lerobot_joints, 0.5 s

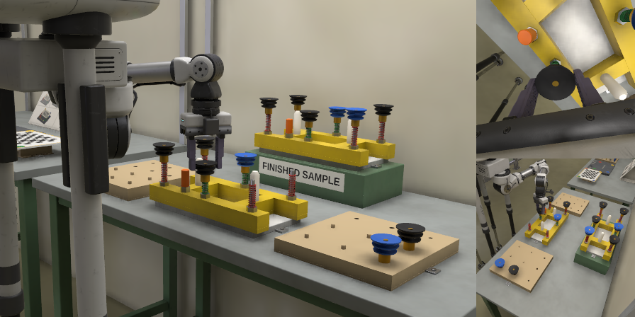R joints -74 98 71 138 70 96 47, 543 19 103, 0 0 -100, 92 -39 0, 55. Torso joints 617. Base. Camera -397 -976 407, 71 67 -21, 69 -72 2
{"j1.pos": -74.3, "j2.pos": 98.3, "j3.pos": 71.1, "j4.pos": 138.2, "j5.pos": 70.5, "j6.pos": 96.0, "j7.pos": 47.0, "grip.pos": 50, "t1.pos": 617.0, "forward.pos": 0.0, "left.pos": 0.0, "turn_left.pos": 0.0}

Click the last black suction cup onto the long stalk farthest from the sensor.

{"j1.pos": -74.3, "j2.pos": 98.4, "j3.pos": 71.1, "j4.pos": 138.0, "j5.pos": 70.2, "j6.pos": 96.1, "j7.pos": 47.0, "grip.pos": 61, "t1.pos": 617.0, "forward.pos": 0.1, "left.pos": -0.1, "turn_left.pos": 0.0}
